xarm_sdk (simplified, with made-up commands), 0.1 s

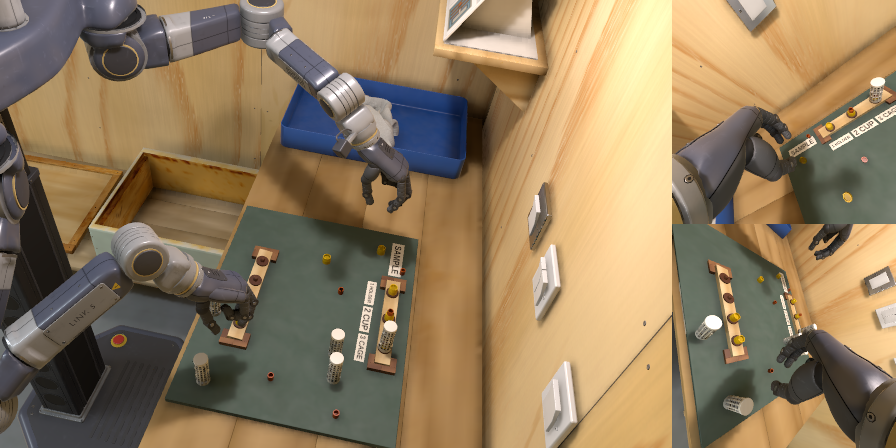R 414 -165 148, 16 -18 -97, 73 69 -1, 29, tips 15 25 125, 24 69 125, 6 69 125, -10 40 65, -21 39 59. L 635 153 203, -2 -4 -100, -100 3 1, 28, tips 15 -25 124, 24 -68 125, 6 -69 125, -10 -40 66, -22 -39 60. Base. Camera 624 -722 996, -6 70 -71, 98 18 10
right.set_servo_cartesian([413.7, -165.5, 148.2, -179.3, 14.1, 133.5])
right.set_gripper_position(256)
right.move_thumb(15.0, 25.1, 124.7)
right.move_index(23.8, 68.9, 125.4)
right.move_middle(6.2, 69.1, 125.4)
right.move_ring(-10.1, 39.7, 64.9)
right.move_little(-21.5, 39.4, 59.3)
left.set_servo_cartesian([635.3, 153.2, 202.6, 179.2, -2.5, -92.0])
left.set_gripper_position(251)
left.move_thumb(14.8, -25.4, 124.1)
left.move_index(23.8, -68.5, 125.2)
left.move_middle(6.1, -69.0, 125.0)
left.move_ring(-9.8, -40.3, 66.1)
left.move_little(-21.6, -39.4, 59.7)
base.move(0.0, 0.0, 0.0)

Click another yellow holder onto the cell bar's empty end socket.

right.set_servo_cartesian([415.8, -210.5, 157.1, -179.5, 17.6, 126.7])
right.set_gripper_position(255)
right.move_thumb(15.3, 24.7, 124.3)
right.move_index(23.5, 69.4, 125.6)
right.move_middle(6.0, 69.5, 125.5)
right.move_ring(-10.2, 39.8, 65.1)
right.move_little(-21.6, 39.4, 59.1)
left.set_servo_cartesian([642.3, 164.5, 183.5, 179.7, -2.1, -101.0])
left.set_gripper_position(252)
left.move_thumb(14.8, -25.2, 124.1)
left.move_index(23.8, -68.7, 125.3)
left.move_middle(6.3, -69.6, 125.2)
left.move_ring(-9.9, -40.4, 66.8)
left.move_little(-21.4, -39.4, 59.7)
base.move(0.1, 0.0, 0.0)
